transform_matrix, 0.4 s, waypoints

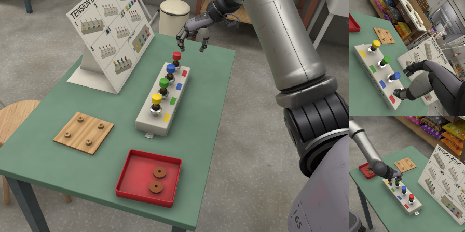R 217 -618 202, 0 0 -100, 99 -14 0, 45, tips 12 10 104, 20 68 105, 5 69 106, -8 34 55. Base. Camera 399 200 724, -13 -70 -70, -99 9 10
matrix: 0.145 0.989 -0.002 0.217 0.989 -0.145 0.002 -0.618 0.002 -0.002 -1.000 0.202; gripper: 0.045; thumb: 0.012 0.010 0.104; index: 0.020 0.068 0.105; middle: 0.005 0.069 0.106; ring: -0.008 0.034 0.055
base: 0.000 0.000 0.000

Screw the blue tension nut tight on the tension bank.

done
